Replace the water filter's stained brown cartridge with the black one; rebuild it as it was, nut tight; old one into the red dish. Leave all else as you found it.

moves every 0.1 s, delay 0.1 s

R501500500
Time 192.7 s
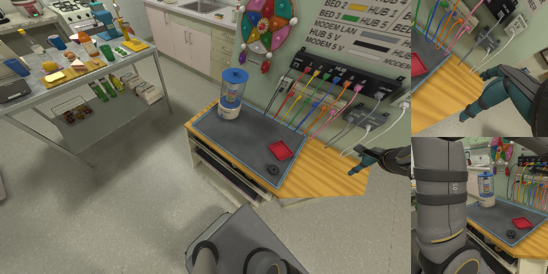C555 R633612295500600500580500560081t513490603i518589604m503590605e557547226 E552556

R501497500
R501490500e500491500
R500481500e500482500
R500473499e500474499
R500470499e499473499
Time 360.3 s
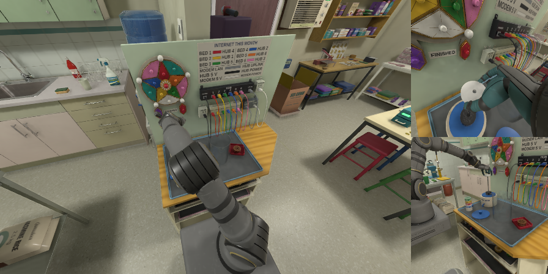C544 R465625399461585536568500573036t514506605i513571606m506538553e497564293 E482544

hold
R501500500
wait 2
Rt499509499
R502500500
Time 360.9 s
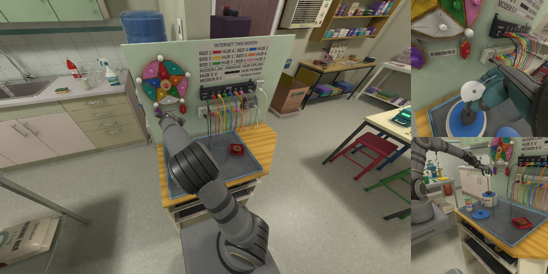C544 R465625399461585536568500573035t514506605i513571606m506538553e497564293 E482544

R502501500
R502502500
R501503500
R501504500
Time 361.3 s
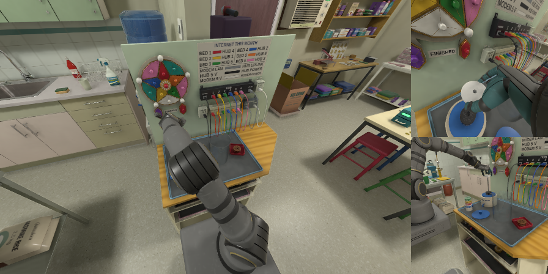C544 R465626399461585536568500573035t513506604i513571606m506538553e497564292 E482544

R501504500
R501505500
R501505501t501508500i500491499
hold
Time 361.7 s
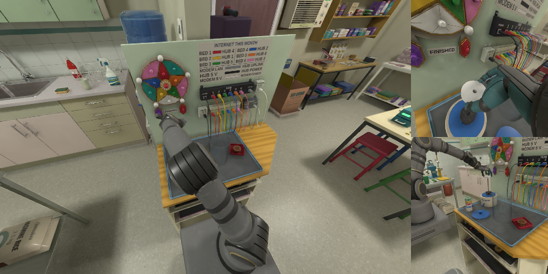C544 R465627399461585536568500573035t513506604i513571606m506538553e497564292 E482544

hold
R501500500
hold
hold
R501510500
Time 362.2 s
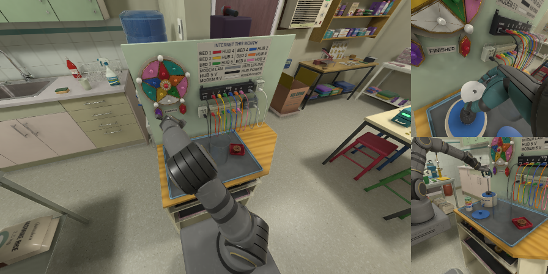C544 R465628399461585536568500573036t513506604i513570605m506538553e496565293 E482544

R501521500
R501531500
R501534500
R501535500
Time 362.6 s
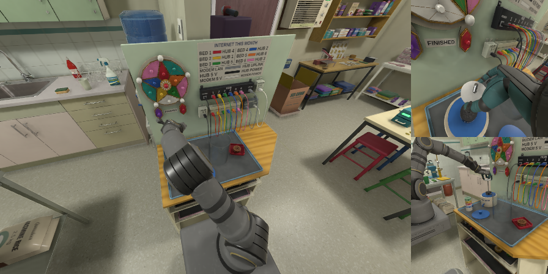C544 R465637399461585536568500573036t514506604i513570605m506538553e493568294 E482544

R501535500
R501535500
R501535500
R501534500
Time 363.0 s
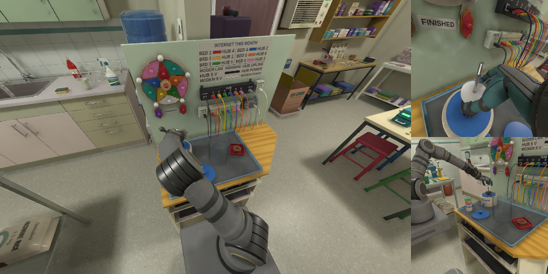C544 R465650399461585536568500573036t514506604i513570605m506538553e487573295 E482544

R501530500
R501524500
R501517500t499507500i500494500
R501510500t500502500i500498500
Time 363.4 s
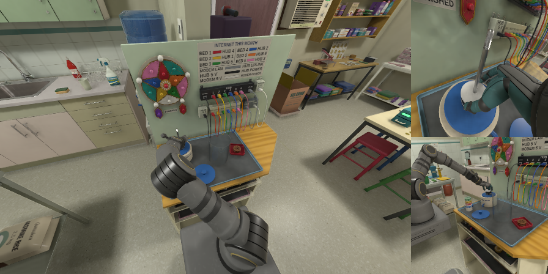C544 R465658399461585536568500573036t514506604i512570605m506538553e484578296 E482544

R501505500t500499500i500501500
Rt500499500i500501500
Rt500498500i500502500
Rt500497500i500502500
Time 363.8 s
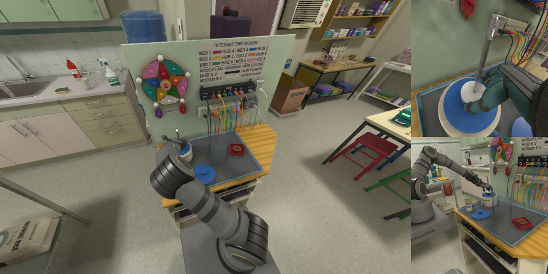C544 R465660399461585536568500573038t514504604i512572605m506538553e483580297 E482544

Rt500494500i500506500m500500501
Rt499496500m500499505
Rt499498500m500500505
R502498500t499499500i500503500m500500505
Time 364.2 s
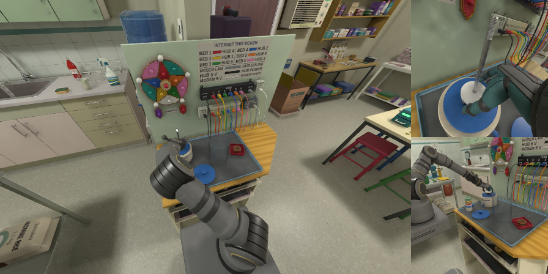C544 R465660399461585536568500573046t513499604i512578605m506537556e483580297 E482544

R504493498m500500505
R507486494
R511479484500501500500
R513477473500502500500
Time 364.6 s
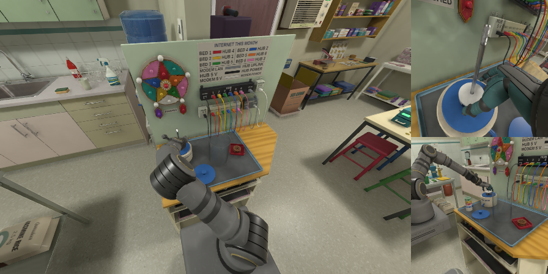C544 R467658397461585536568500573048t512499604i512580605m506537562e484578296 E482544

R513480460500504500500
R511487450500505500500
R509494443499506499500
R507500440499506499500
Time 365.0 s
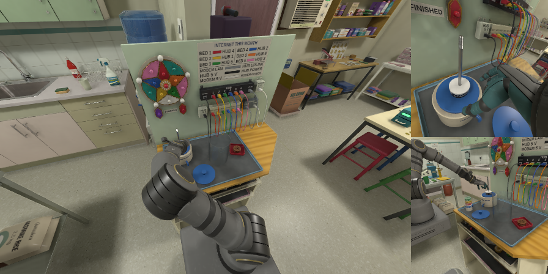C544 R471651383462585538571500570048t512499604i512580605m506537562e485571284 E482544

R506504440500506499500e504495449
R504508440500506500500e506498450
R503510441500506500500
R501513444500505500500
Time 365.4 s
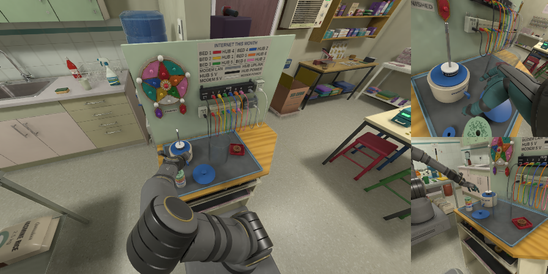C544 R472653362465585540576500565048t512499604i512580605m506537562e486568265 E482544

R501513455
R499512468
R500508483
hold
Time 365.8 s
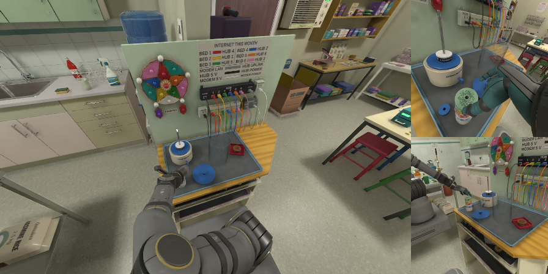C544 R472657347467585542578500562048t512499604i512580605m506537562e488571251 E482544

hold
hold
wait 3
R500500502
hold
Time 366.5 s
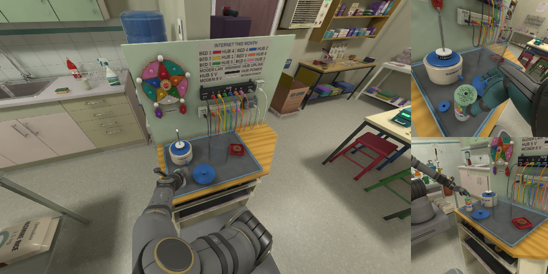C544 R472658346467585542578500562048t512499604i512580605m506537562e488571250 E482544

hold
hold
R498507504
R496513507
R494517509
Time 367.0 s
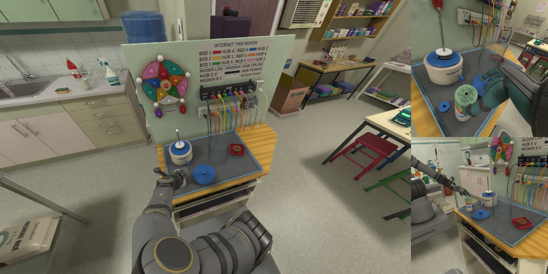C544 R471658347467585542578500562048t512499604i512580605m506537562e487571251 E482544

R494515509t500503500i500497500
R496513507t500505500i500495500
R497511506499500500500t500505500i500495500
Rt500505500i500495500
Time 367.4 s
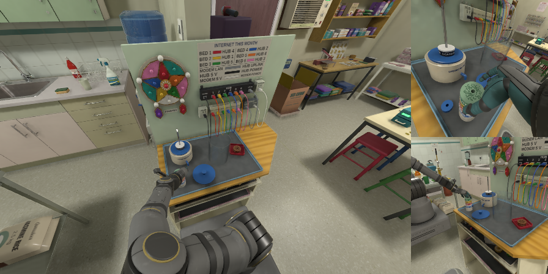C544 R469664349467585542578500562044t512501604i512578605m506537562e482576254 E482544

R499503503t500505500i500495500
Ri500495500
R501500501t500504500i500495500
Rt500503500i500495500
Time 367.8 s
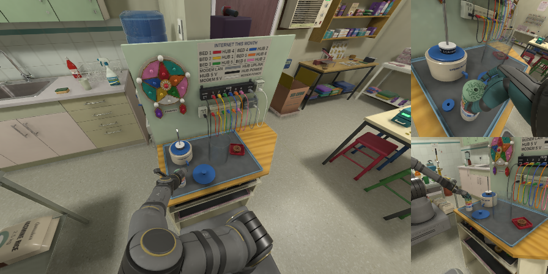C544 R468666350467585541578500562035t512507604i512571605m506537562e481577255 E482544

Rt500501500i500498500
Rt501505500i501494500m500500499
Rt501510500i501490500m500500497
Rt500511499i501489499
Rt500512499i501488499m500500497
Rm500500497
hold
Rt501512499m500500497
R501499501
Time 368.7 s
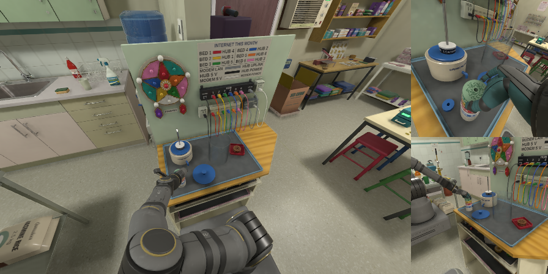C544 R469666350467585541578500562032t512508604i513568606m506537557e481577255 E482544

R501495501
R501487502m500500498
R500472508500499500500
R499458516500498500500
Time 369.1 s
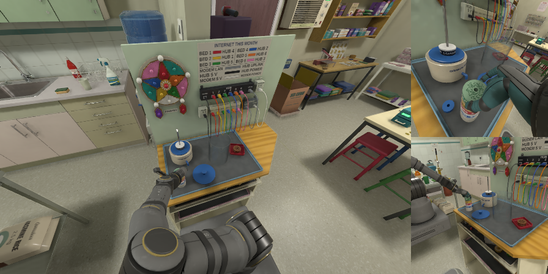C544 R469663350467585541578500562032t513508604i513569606m506537554e482576255 E482544

R498449527500497500500
R498447536500496500500
R497447543500495500500e523475531
R498449547501495501500e522479534
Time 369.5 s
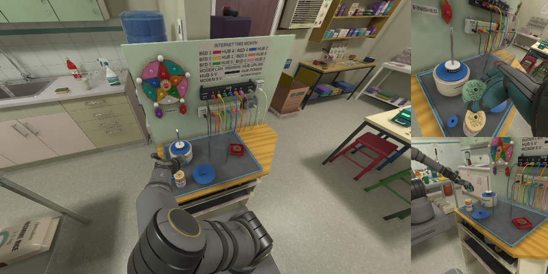C544 R468644361466585539575500566032t513508604i513569606m506537553e491564262 E482544

R497451549501495501500
R497453551501495501500
R497456553500494500500
R497459555500495500500
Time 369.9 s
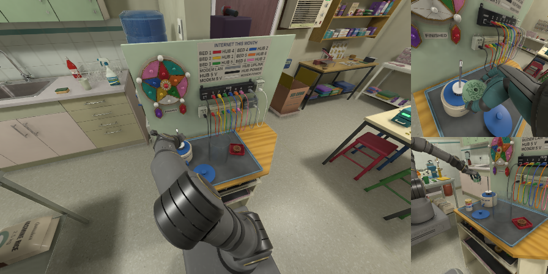C544 R466627379463585537571500570032t513508604i513569606m506537553e497560275 E482544

R497466554500496500500
R496475551501497501500
R497491540
R498505527
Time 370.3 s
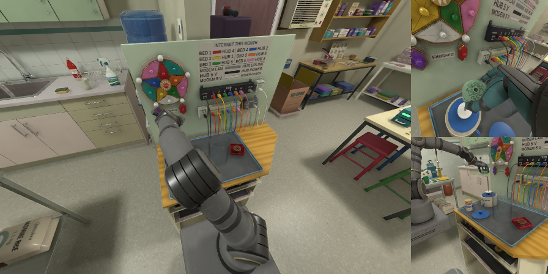C544 R465618395462585536568500573032t513508604i513569606m506537553e497561285 E482544

R500514514
R501515505500500500500
R501512501
R501508500
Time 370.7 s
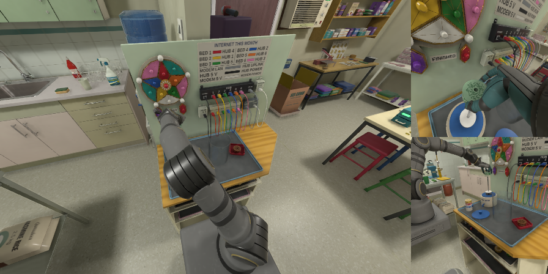C544 R465622400461585536568500573032t513508604i513569606m506537553e495565291 E482544

hold
R501502500
hold
hold
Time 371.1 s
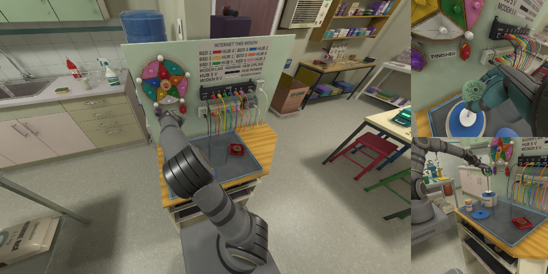C544 R465623400461585536568500573032t513508604i513569606m506537553e494565291 E482544

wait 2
R500500500
hold
R500501500
R500502500
R500504500
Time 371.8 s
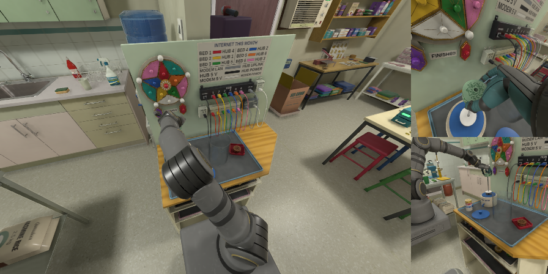C544 R465624399461585536568500573032t513508604i513569606m506537553e494565291 E482544

R501504500
R501505500
R501505500
hold
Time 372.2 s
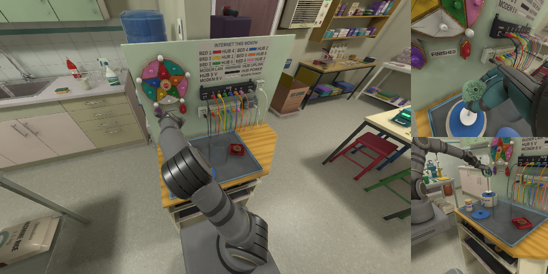C544 R465625399461585536568500573032t513508604i513569606m506537553e494566291 E482544

hold
hold
R501511501
R501523501
R501537501
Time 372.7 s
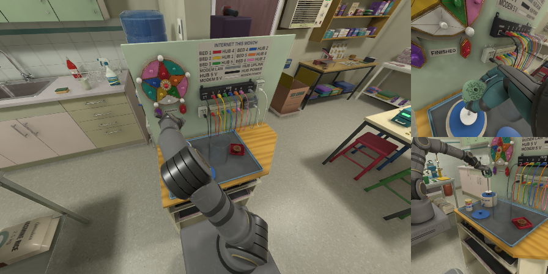C544 R465628399461585536568500573032t513508604i513569606m506537553e492567292 E482544

R501544500
R501549500
R501549500
R501543501
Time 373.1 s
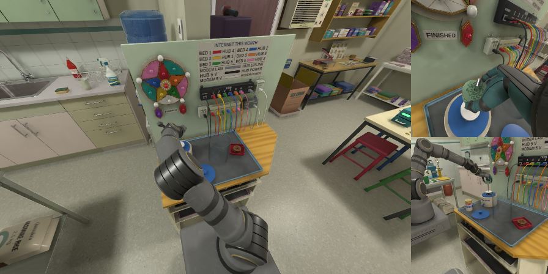C544 R465644399461585536568500573032t513508604i513569606m506537553e486574294 E482544

R501534501
R501524500
R501516500t501509500i501491499m500501499
R501509500t500503500i500497500m500501500
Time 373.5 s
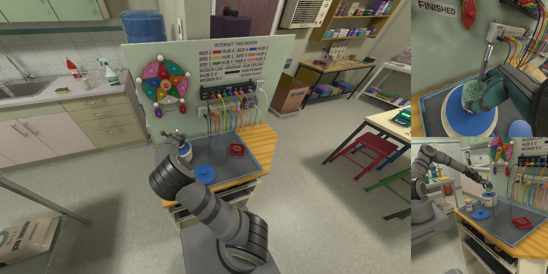C544 R465655399461585536568500573032t513508604i513569606m506537553e483578295 E482544

R501504501t500499500i500501500m500499500
Rt500499500i500501500m500499501
R501501500t500498500i500502500
R501500500t500498500i500502500
